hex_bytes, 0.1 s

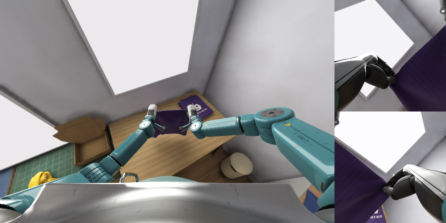R 145 598 465, 1 83 56, 1 -56 83, 0, tips 22 42 123, 22 59 126, 6 55 125. L -83 599 466, 1 83 55, -1 55 -83, 0, tips 15 -42 123, 21 -57 125, 6 -57 126. Base. Head 0 52. Camera 1036, 0 79 62, 100 0 0

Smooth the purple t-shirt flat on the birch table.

7E48328307AC8247CBFFF80080080080080080080080080081180C7FB8497BF7C8FFF800800800800800800800800800800800800800800
